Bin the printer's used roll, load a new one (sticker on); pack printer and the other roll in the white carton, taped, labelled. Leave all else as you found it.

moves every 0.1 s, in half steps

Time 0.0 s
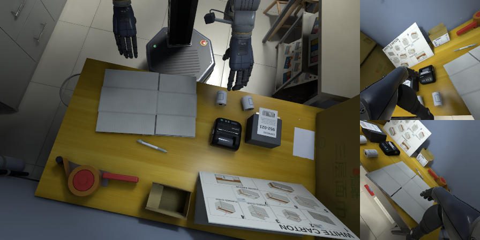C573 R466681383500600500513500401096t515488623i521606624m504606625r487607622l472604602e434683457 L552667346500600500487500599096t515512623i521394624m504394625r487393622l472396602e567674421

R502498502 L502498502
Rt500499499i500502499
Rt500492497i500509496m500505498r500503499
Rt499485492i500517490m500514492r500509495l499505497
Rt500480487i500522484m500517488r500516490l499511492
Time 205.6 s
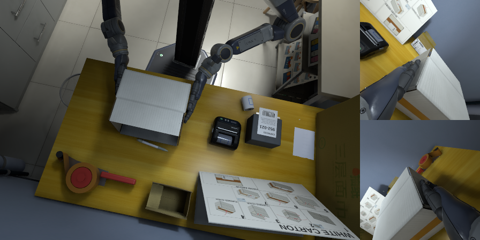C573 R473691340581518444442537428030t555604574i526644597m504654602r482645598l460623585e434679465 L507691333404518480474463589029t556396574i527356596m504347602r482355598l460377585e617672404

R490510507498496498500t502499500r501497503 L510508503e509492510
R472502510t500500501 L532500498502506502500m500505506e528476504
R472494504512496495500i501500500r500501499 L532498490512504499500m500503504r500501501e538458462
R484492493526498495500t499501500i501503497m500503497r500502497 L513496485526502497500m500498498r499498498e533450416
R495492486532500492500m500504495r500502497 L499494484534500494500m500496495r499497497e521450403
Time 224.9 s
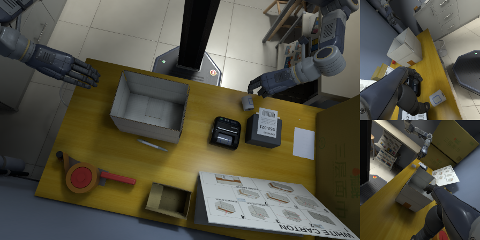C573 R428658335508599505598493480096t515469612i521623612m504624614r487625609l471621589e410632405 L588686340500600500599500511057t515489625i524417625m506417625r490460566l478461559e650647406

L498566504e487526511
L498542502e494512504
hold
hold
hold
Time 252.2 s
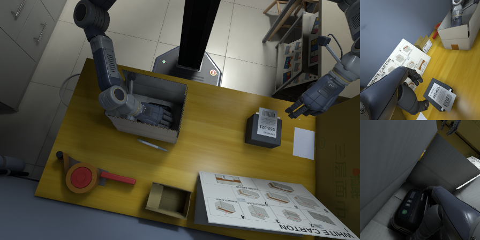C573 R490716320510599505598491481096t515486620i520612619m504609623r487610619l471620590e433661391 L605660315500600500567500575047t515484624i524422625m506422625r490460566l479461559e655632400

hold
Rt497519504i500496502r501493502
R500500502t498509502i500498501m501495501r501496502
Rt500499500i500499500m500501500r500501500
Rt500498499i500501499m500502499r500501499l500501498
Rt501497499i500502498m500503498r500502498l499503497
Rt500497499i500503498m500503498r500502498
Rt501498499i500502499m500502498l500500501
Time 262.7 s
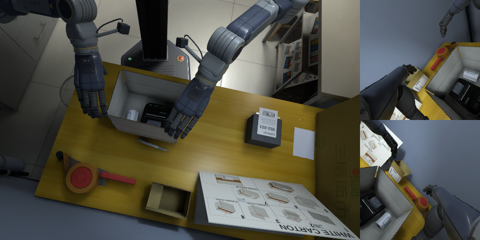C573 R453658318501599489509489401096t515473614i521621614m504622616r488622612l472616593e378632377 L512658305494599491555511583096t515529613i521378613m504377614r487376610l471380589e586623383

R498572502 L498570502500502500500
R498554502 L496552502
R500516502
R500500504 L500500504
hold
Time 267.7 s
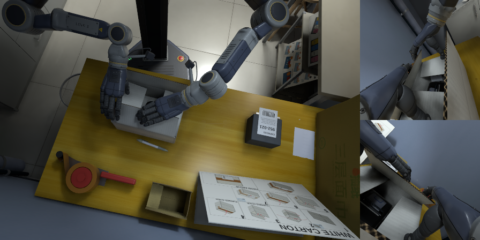C573 R459689322495594467485467407096t521486620i520610620m504613620r488612619l472609599e387650378 L493691316474596493591527531096t518533609i517370606m503373611r487377611l471381590e581641383

R496512506500498502500t495505502m500497502r500497502 L495524510501516488500t497500500
R496512506t495507503i500496502m500497502l500498501 L495524512501514486500i504504503m501500499
R496512504502496502500t495504501r500498501l500498501e494494500 L497524510501514484500t497501499
R496512504504496502500t495506502i500496502m500497502r500497501l500498502 L497524510501512484500t498500500r500495496l499496495
R494512504506498502500t496503501r500497501l500497502 L498522508501510486500t498499500i504505504
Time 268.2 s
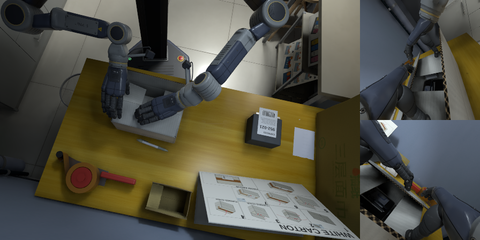C573 R459690324496596471487471405096t520494623i520604623m504609623r488608621l472605601e387650378 L493694318485599497596515523096t517534609i517370606m503373610r487374609l471379588e578637379

R494512506506498502500t496507502i500495502m500494503r500496501 L498520506501508488500t498497503i504506505m500501501
R494512506506498502500t496506502i500495503m500494503r500494500l500495503 L500518506501506490500t498495503
R496512504504496502500t495507502i500494503m500494502r500494500 L500516506502506492500t498494504i503506504
R496512504504496502500t495504502m500495501r500495500l500496502 Lt498495503i503505503
R494512504504498500500t496512502i500490501m500490500r500494500l501495502 Lt499498502i503503503m501501501
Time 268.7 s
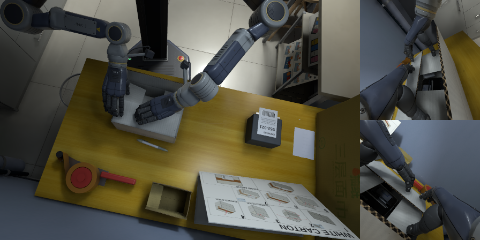C573 R460691326498597477488477403081t520502626i520597627m504600626r488600622l472599605e386650378 L493694318490599498597510521096t517532610i518373609m503373610r487372607l470377585e576635377

R494510502504498500500t495507501m500493500r499492500l501494503 Lt499499501i503502502
R494510502504498502500t496509501i500493500m500494500
R494510502502498502500t495509501i500494500m500497500 Lm501500500
Rt495509500r500498500l500498501 Lt498499501i503501501
R496510500i500494500 Lt498500500
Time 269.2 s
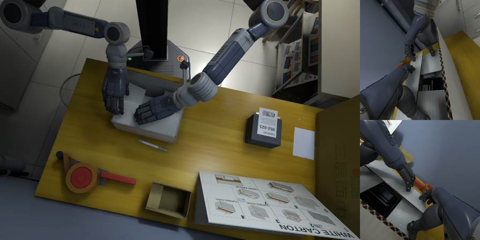C573 R460692327498598480488480403069t521508627i520592627m504593626r487592621l473594608e386650378 L493695318491600498597509521096t517533609i519373609m504373610r487372607l470377585e576634376

hold
Rt495506499i500494500m500497500r500499500l500499501 Li502500500m500499500
R494508500502498502500t496506499i500494500r500498500l500498501 L502510502t499500500
R494506498510494501500t496506499m500496499 L502506502
R492506496518488501500t496506499i500493500m500495500r500497500l500497501 L502500502
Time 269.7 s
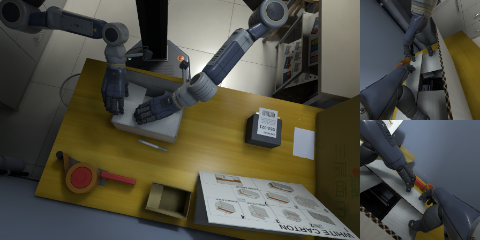C573 R459691326499599484491484402061t520514626i520589626m504591625r487590621l473592608e385649378 L492695318491600499598509520096t516534609i519373609m504372610r487372607l470377585e576634376

R492504496524486501500t496507499i500491500m500493500r500495500l500495501e486476497 L502496502
R492504496526486501500t496507498i501489499m500492500r500493500l500494501e490472493 L502492500
R494506498526486501500t498509497i500486498m500489499r500490500l500492500 L502490500i501500500
R494504500526486501500t499505498i500487499m500490499l500493500 L502486502
R492504502522478501500t500507498i500486499m500490499 L500470502
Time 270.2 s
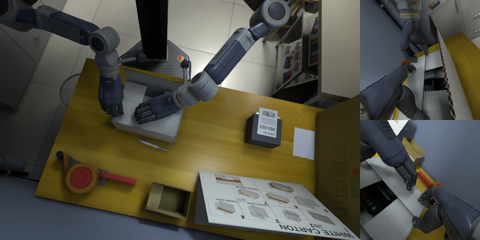C573 R458690325499600503502503400042t516524623i521582625m504581624r487580621l473581609e383643377 L493693318491600499598509520096t515534609i521373609m504372610r487372607l470377585e576634377

R492504502518470501500t500506499i500486499m500492500 L500454502e504468494
R490504503516466503500t499491501i500497500m500499501 L500446502e504466494
R490504501514466503500t499489502i500500501m500501501r500499500l500499500 L500446504500498500500e506470498
R492504498508468502500t499490502i500504501 L503446510496486504500
R492504498504470500500 L505444514493474510500
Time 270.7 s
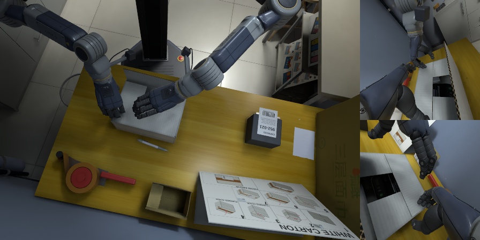C573 R456690324495599513534514407042t515518624i521574625m504576625r487578622l473579609e379639378 L493677319489599496596512526096t515534609i521373609m504372610r487372607l470377585e580625377

R492504498502472500500i500504501 L507444518493470512500
R492506498502472502500 L505444518493470512500e538454530
R492506496502472502500e494490502 L505444518491470511500e532444528
R490506497502472502500t500501499i500501500r500498500l500498500 L503450520491468511500e526440529
R492508496500472502500t500502500m500498500 L502472530493470510500
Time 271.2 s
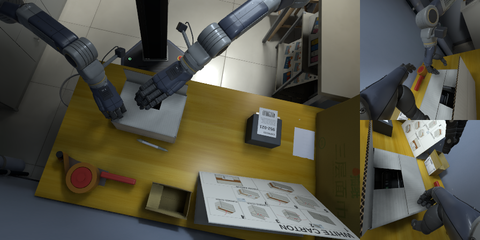C573 R454690323491599512557515419043t515518624i521575625m504576625r487577622l473578609e377637379 L494663324482597482582525551096t515534609i521373609m504372610r487372607l470377585e590611386

R492508496500472502500 L498498544495472510500e520460527
R492508496502472502500 L495506548495474510500e517504521
R492508496502472502500i500500501 L493508548495476510500e519554519
R492508496502472502500e502500498 L495508546493476510500e519592523
R492508494502472502500e504500494 L496506544493472510500e511612525
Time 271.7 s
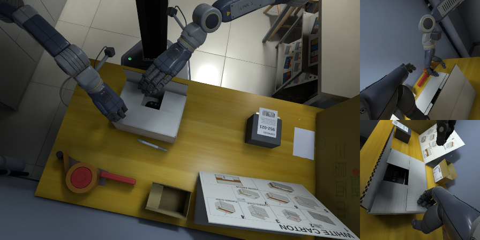C573 R453690321489599510576515436040t515519625i521575625m504575625r487576622l473577609e377636380 L493665336478593472565536567096t515534609i521373609m504372610r487372607l470377585e595618393

R490508497500470504500 L496506544493472510500e499614526
R490510497500470504500 L495506546490472509500e487606523
R490510495502470504500i499500500 L493506548490472509500
R488510495502470504500 L495506548492472508500
R490510497500478504500 L496504532494480506500
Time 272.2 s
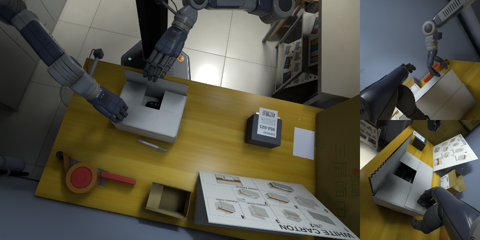C573 R453690319486599506590515459041t515519625i521576625m504575625r487576622l473577609e379636378 L492666349477588459541547578096t515534609i521373609m504372610r487372607l470377585e592647401

L497502512
Ri499498500
Ri499497500
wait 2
Ri499497500
Ri499496500 L496500500
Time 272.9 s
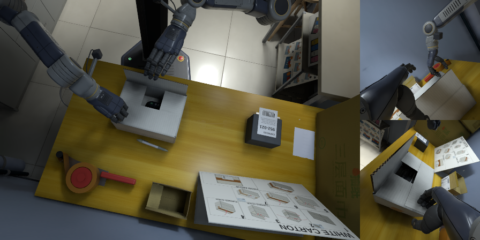C573 R453690319486599506591515461041t515519625i521576625m504575625r487576622l473577609e379637377 L492666349478588458540547579096t515534609i521373609m504372610r487372607l470377585e590650401

hold
L498500500
Ri499496500
hold
Ri499496500 Lt501500500i500499500l500501502
Ri499496500 Lt523485508i501496498m500497500r500499500
Lt553454507i503491494m500490499r499496499l499501501
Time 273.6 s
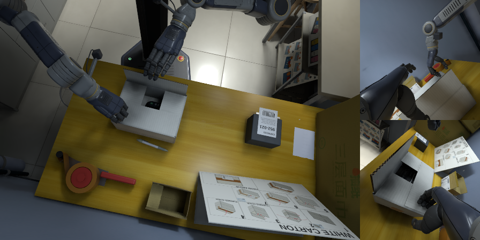C573 R453690319486599506591515461041t515519625i521575625m504575625r487576622l473577609e379637377 L492666349478588458540547579096t516534609i521372609m504372610r487372607l470377586e590650401

Lt564421492i504488491m500484498r497491496l496500500
Lt542400469i504488490m501482494r496487492l493501500
Lt496404458m501485493r496490494l492500500
Lt473435470r498495497l494501500
Lr499498499l496498497
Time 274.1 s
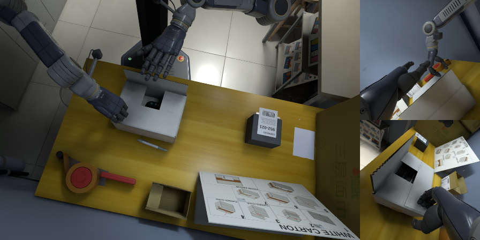C573 R453690319486599506591515461040t515519625i521575626m504575625r487576622l473577609e379636377 L492666349478588458540547579040t571407578i526357597m505346602r483357599l462380589e590650401

Lm500500499r500498498l498499499
Ri500496500 L496506500496498502500t494497500m500498498l499497496
L488524503484498507500
L480540505475500513500t498499500m500498498l500501500
L474546507471500516500m500498497l500501501e483572587
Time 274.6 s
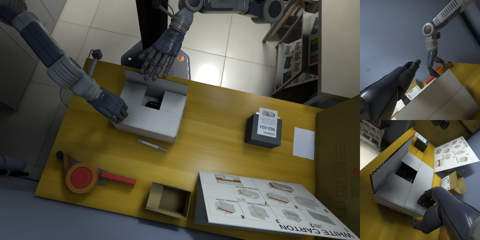C573 R453690319486599506591515461040t515519625i521574626m504575625r487576622l473577609e379636377 L490669349475584451537555575030t557396575i526357597m505346602r483355597l461379588e588659410

L474546507469500516500t501500500l499498497e473564588
Ri500497499 L472546506469500514500t499500500m500500499e470556582
L472548506469500514500m500501501e471540558
L472548506469500514500t497499500l500497496e475526527
L472546502473502514500t500499500e474522507
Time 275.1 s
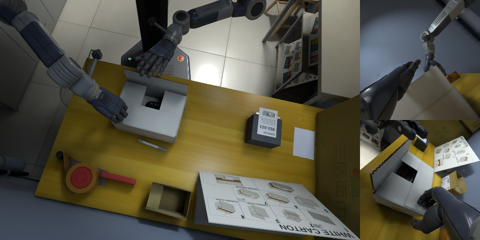C573 R452690319486599506591515461040t515519625i521573625m504574625r487576622l473577609e379636377 L482683349464560428526580553030t556396574i526357597m505346601r483355597l460380589e581673427

L473542487484502509500t500499500e470524496
L478536471496500502500t502501500e468524494
Ri499499501 L486520463506500496500
L490508461514500493500
L492510460516500493500t499500500l499499497
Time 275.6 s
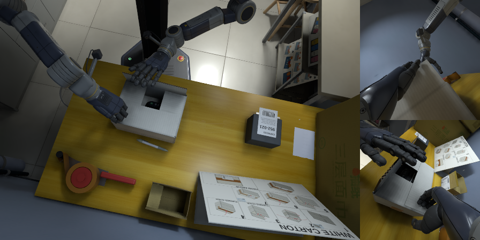C573 R452690319486599506591515461040t515519625i521573625m504574625r487576622l473577609e379636377 L477691342464557427526582551030t557397574i526357597m505346602r483355597l461378587e573679427

L494516460518500491500
Ri500499500 L494522462518502491500l499499497
Ri501500500 L494526466520502493500l499499497
L496530472524500491500l499499497e486502471
L499534478525500489500l499499497
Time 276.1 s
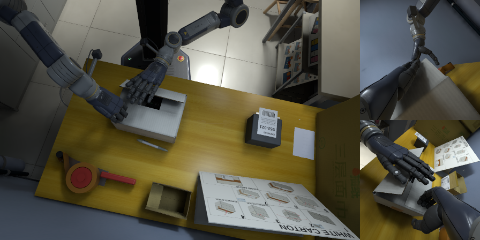C573 R452690319486599506591515461040t515519625i521574625m504574625r487576622l473577609e379636377 L476697333469572438532569564030t555396574i526357597m505346602r483355597l461378586e567681423

R494510502i500501500 L501536484525500489500l498499496
L501536490525502489500
L502534496525502489500l499499496
L502538498523500487500i502503503l501500500
Ri500502501 L500538500519500489500t499501503l501501502
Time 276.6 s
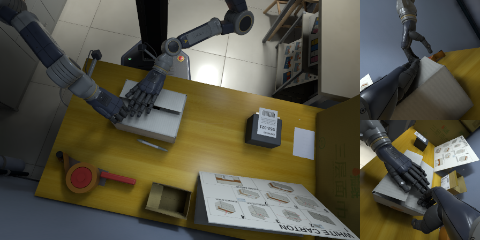C573 R452690319486599506591515461039t515519625i521573625m504574625r487576622l473577609e379637377 L476707331477586455539550577029t556395572i526357597m505346602r483355597l459376582e569676409

L502534504514500491500i501500500l501502504
Rm500501501 L502522504
Ri500503501 Lm500501501
Ri501503501 Lt500501502m500502502r500501502
Li500502502l500500501
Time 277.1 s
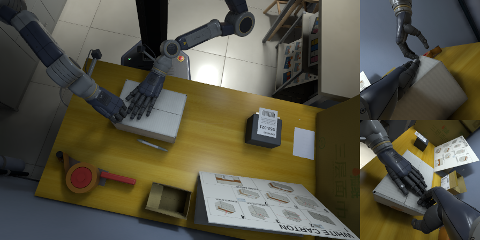C573 R452690319486599506591515461040t515519625i520573625m504574625r487576622l473577609e379636377 L476710332479589460540545580030t555396574i527355595m504345600r483354596l460377585e569675406

R494502502502500502500t500495500i501509501m500506500r500504500l500505500 Lm500502503r500502503
R484478505502502502500i501510501 Lm500503503r499501501
R482458499500508500500i501509500 Lt501501502i500502503
R489456483496520496500i500501500m500501500 Lm500503503
R500468466494530492500i500497499e496484498 Lm500503504r500501501
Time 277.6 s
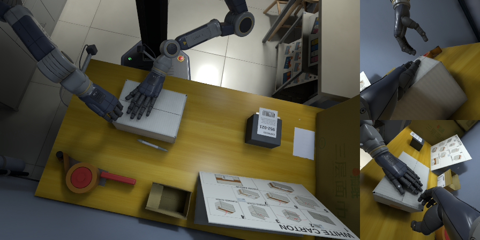C573 R449683318487599506587514454052t515514625i521583626m504580626r487579622l473582609e377634378 L476709332479589460540545580030t556396575i526356596m504346601r482354596l460377585e569675407

R506480456494534492500 Lt501501501r501502502
R509486451494536492500 Lt500501502i501502502l501500500
R511490453493536490500 L504516500r501503503
R512490455493536490500 Lt500501502i501502502l500500499
R510490457494536492500 Lt501501501i501502503m500503504l500501500
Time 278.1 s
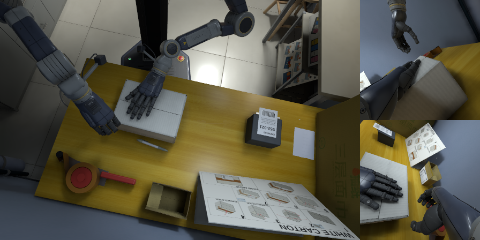C573 R451680306496600504570505429050t515514625i521579625m504580626r487580622l473582609e379633376 L476709332479589459540546580030t556397575i526356596m504346601r482355597l460377586e569675407

R512490457492534492500e513490485 Ll500500499
R512492457492534492500 Lm500503503l500499498
R510492459494536492500 Li501505505m500505505r500502503l500499498
R510492461493536490500 Ll500499497
R508494462493534490500 Lt500501501m500503503l499498496
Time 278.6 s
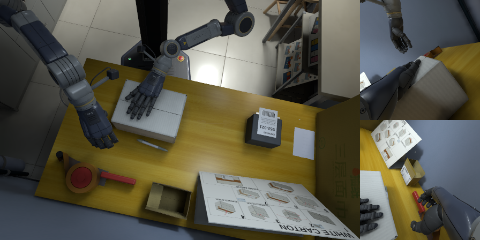C573 R455677293505600497539495408050t515514625i521579625m504580626r487580622l473582609e384632372 L476709332479589459540546579030t557397575i527357597m504347602r483355598l461378587e569675407

R508496462494532492500 Li500501501r500502502l499498495
R508496464494532494500 Lt499500501i500502501r500501501l499497494
R506498464494530494500e525498483 Li500502501r499501501l499497493
R506500464494530492500e527500482 Lr499502502l499497495
R506500464494530492500e529502482 Li500503503l500499499
